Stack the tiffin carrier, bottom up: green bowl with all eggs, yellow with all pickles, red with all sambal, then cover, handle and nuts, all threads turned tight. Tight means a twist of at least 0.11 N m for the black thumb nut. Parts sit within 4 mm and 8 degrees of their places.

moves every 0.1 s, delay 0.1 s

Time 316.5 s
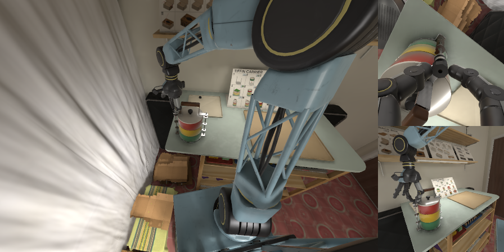C548 R483621391500600500464500593022t500475676i530625657m500521678r470620661e543510303

R500499500500543500500i500491507m500489496r500494505
R500499500501543500500t500509497i500492506r500494504
R500499500501543500500i500492506r500494504
R500499500501543500500t500508498i500492505r500495504
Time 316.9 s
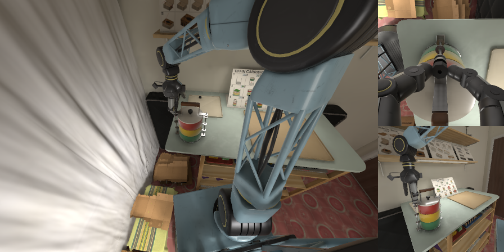C548 R483621391501600500533500594020t500476676i530614666m500519677r470612667e541509301

R500499501500543500500i500492505r500493504e500500500
R500499501500542500500i500493504
R500500501500529500500i500492504
Ri500493504r500495503
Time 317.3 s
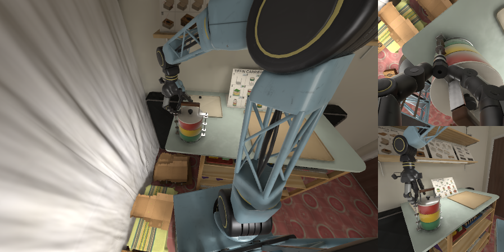C548 R483621391501600500577500564020t500476676i530606671m500519677r470605672e541509301

R500499501500502500500t500508497i500493503r500494503
Ri500494503
Rt500507498i500497501m500492497r500498501
R500499501501496500500t500503499i500501500m500496499r500502499
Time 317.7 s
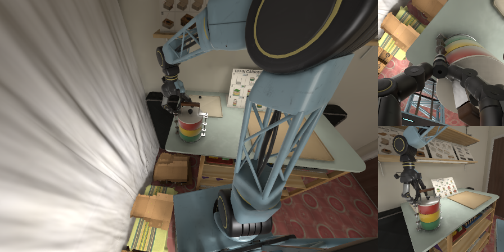C548 R483621391501600499584500554020t500476676i530597675m500519678r470599675e541509301

R500499501501492501500t500499500i500503499m500500499r500503499
R500499501501480501500m500501500
R500499501500466500500t500499500
R500499500500458499500t500499500m500501500
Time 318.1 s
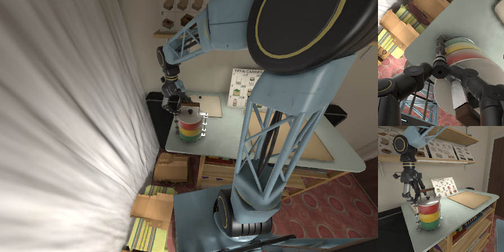C548 R483621391500600501572500570023t500474676i530599675m500520677r470602674e541509300

R501500500500456500500t500498500m500503500
R501500500500456500500t500498500
R501500500500456500500
R499500500500457500500i500503498m500501500r500503498
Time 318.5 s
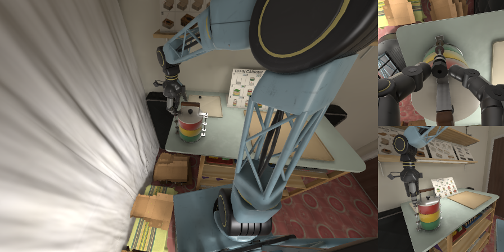C548 R483621391500600501516499599027t500472676i530599675m500523678r470602674e542509301

R500500500500457500500t500501499i500514491m500501500r500512492
R500500500500457499500t500501500i500516490r500517488e506501505
R500500500500457499500i500516489r500517488
R500500500500460500500i500513490m500501500r500512491
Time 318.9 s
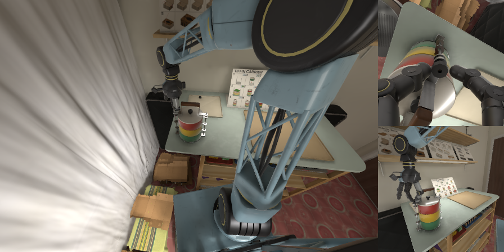C548 R483621391500600501462499593028t500473676i530610668m500524678r470611668e544510302

R500500500500474500500i500509493r500507494
R500500499500490500500i500506495
R500500500r500502498
Ri500501499r500504496
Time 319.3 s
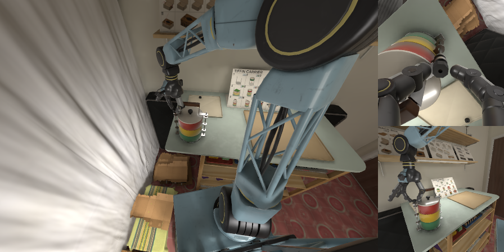C548 R483621391500600501430499571028t500473676i530624658m500524678r470621660e545510303

Rt500502500i500501499m500499501r500504497
R500500500499505500500t500506500m500496501
R499500500499511500500
R499500500499524500500t500501499m500498499
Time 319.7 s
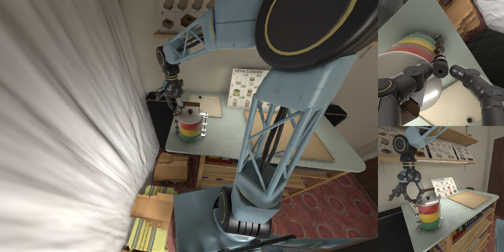C548 R483621391500600500433500574024t500476676i530624657m500523679r470624658e545510303

R500500500500537499500t500503499i500498502m500495498r500498501
R499500500500544499500t500506497i500493506m500491496r500493506
R500500500500544500500t500508497m500489496r500493506
R500500501501543500500i500492506r500492506
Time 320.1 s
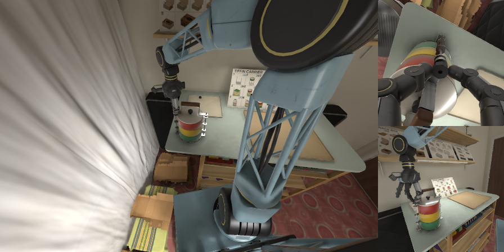C548 R483621391501600499479501598021t500476676i530621660m500520677r470621660e543510303

R500499500501543500500t500508498i500492506r500492506
R500499500501543500500i500492506r500492506
R500499501500543500500i500492505r500492505
R500499501500543500500i500492505r500492505
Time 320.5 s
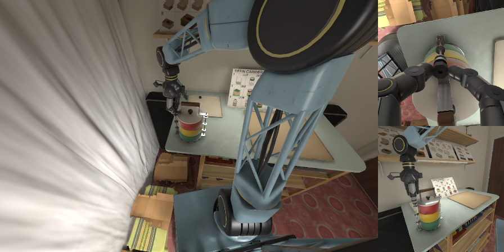C548 R483621391500600500548500588020t500476676i530610668m500520677r470610668e541509301

R500499501500543500500t500508497i500492505r500492505
R500499500501536500500i500492505m500491497r500492505
R500500501501520500500i500492505r500492504
hold
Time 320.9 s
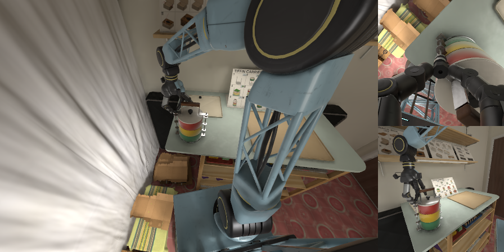C548 R483621391500600500583500555020t500477676i530601674m500520677r470600674e540509300

R500499501500501500500
Ri500499500r500497501
hold
R501499501500497500500t500505498m500494498r500499500
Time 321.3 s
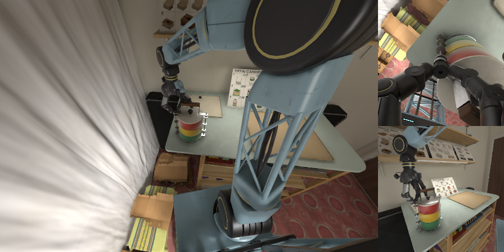C548 R483621391500600500584500554020t500477676i530597676m500520677r470596676e540509300

R501499501500494500500t500501500i500501500m500499500r500501500
R501499501501486500500t500499500m500501500r500502499
R501499501501472500500
R501500501500461500500t500499500m500501500e506501503
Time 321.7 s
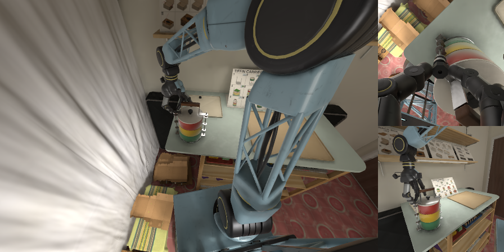C548 R483621391500600501575499566022t500475676i530599675m500521678r470596675e540509300

R501500500499457500500m500502500
R501500500499457500500t500499499m500502500
R500500500500456500500m500502500
R500500500500456500500
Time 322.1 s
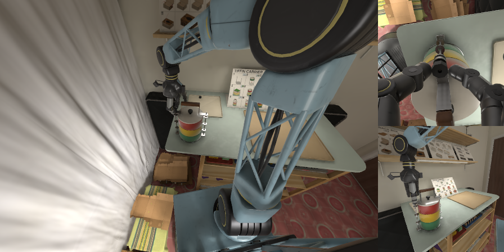C548 R483621391500600500515500599026t500474676i530598675m500523678r470597675e543509302

R500500500500457500500i500511494m500501500r500511494
R499499500500457500500i500512492m500501500r500512493
R500500500500457500500r500511494
R500500500500457500500i500505496r500506497
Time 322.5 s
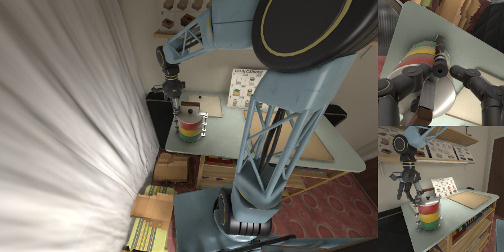C548 R483621391500600500461500592027t500473675i530608670m500524678r470606670e543510302

R500500500500466500500i500505496r500505498
R499500499500482500500i500512491r500508494
R500500500i500514489m500501500r500510492
Ri500512491r500509492
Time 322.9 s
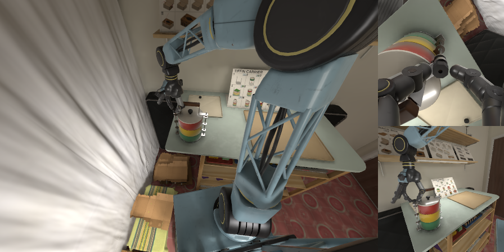C548 R483621391500600500429500570027t500473675i530611668m500524678r470616664e544510302

Ri500508494r500508494
R501500500499503500500t500502500i500511490m500497500r500505496
R500500501499507500500t500503500m500496500
R500501501500517500500m500496500
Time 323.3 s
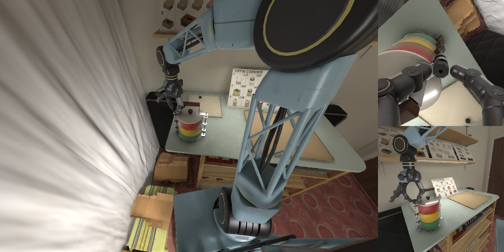C548 R483621391500600500431500572026t500474675i530619662m500523678r470624657e544510303

R500501500500531500500t500503500m500496500
R500500500500540500500t500501500i500505495m500498499r500499501
R500500500500543500500t500503499i500503498m500494498r500495504
R500500500500543500500t500506498i500498501m500489496r500493506e499500500
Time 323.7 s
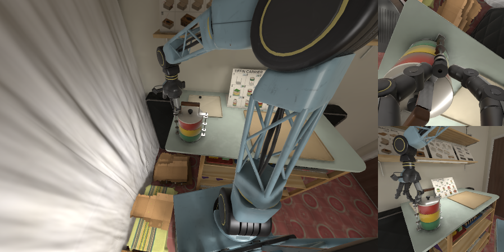C548 R483621392500600500470500595022t500475676i530619662m500521678r470624657e543510303

R500500500500543500500t500507498i500494504m500491497r500493506
R500500501500543500500t500508498i500492506m500490497r500492506
R500499500500544499500i500492505r500492506
R500499500500544499500i500492505r500492506
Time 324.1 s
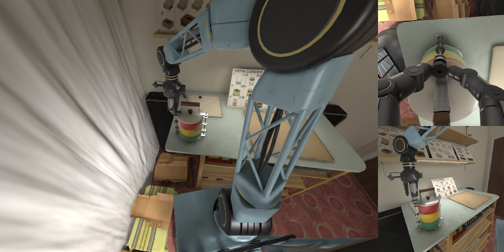C548 R483621391500600499539501592020t500476676i530612667m500519677r470614666e542510302

R500500501501543500500i500492505r500492505
R500500501501542500500i500492505r500492505
R500499501501531500500i500492505
R500500502500514500500i500492504r500494504
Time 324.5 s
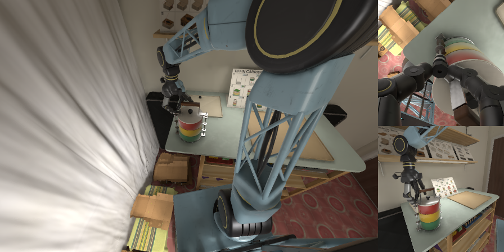C548 R483621391500600500582500557020t500476676i530602673m500519678r470605672e541509300

R500500501500503500500
hold
Rt500507498i500497501m500492497r500500499
R500499502501496500500t500503499i500499500m500496499r500501499
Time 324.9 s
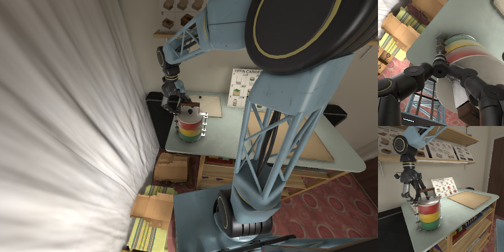C548 R483621391500600499584500554020t500476676i530597675m500519678r470601674e541509301

R500499502501492500500t500499500i500502499m500500501
R500499502501480500500m500501500
R500500501500466500500t500499500
R500500500500458500500m500502500
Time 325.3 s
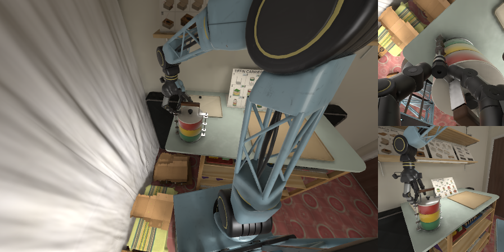C548 R483621392500600501572499569023t500474676i530598675m500520678r470602673e541509300

R500500500500457500500t500499500m500503500
R500500500500457500500t500499500m500502500
R500500500500457499500
R500500500500456499500e506501505
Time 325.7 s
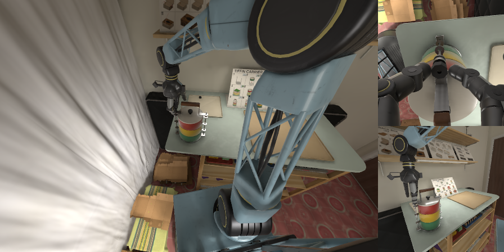C548 R483621392500600501510499600026t500473676i530598675m500522678r470602673e542509301

R500500500499456500500i500507496m500502500r500506496
R501500501499457500500t500501500i500515491r500514491
R500500500500457500500i500516490m500502500r500516489
R499499499500459500500i500513491r500513491
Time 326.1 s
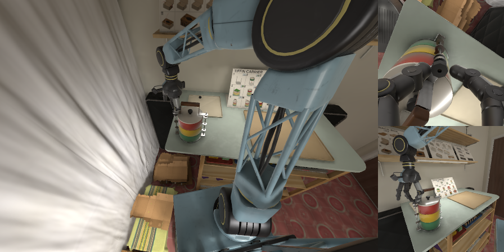C548 R483621392500600500456500590028t500473676i530607669m500524678r470611668e544510303

R499500499500472500500i500510493r500508494
R500500501i500508494r500506495
Ri500506495
R501500500i500505496r500502498
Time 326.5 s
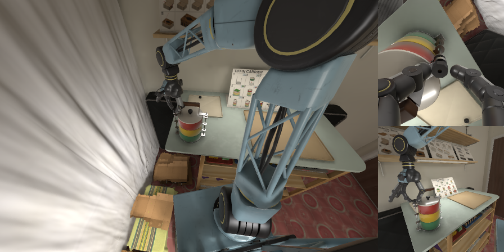C548 R483621392500600500429500571028t500473676i530620661m500524678r470622659e545510303

Rr500502498
Rt500502500m500499500
R500500500500504500500t500505500m500495500r500503497
R500500499500510500500t500505500
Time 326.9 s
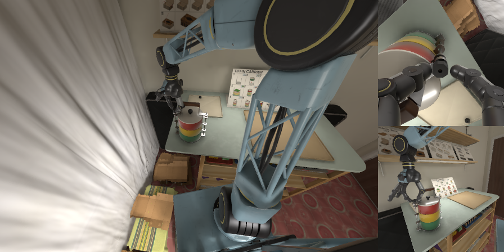C548 R483621392500600500430500571027t500474676i530624657m500524678r470622660e545510303

R500500499500522500500t500501500m500495500
R500500500500535500500t500502499i500499501m500498499r500503498
R500500500500542500500t500505498i500494505m500493497r500499500
R500500500500543500500t500508497i500493506m500490496r500495504
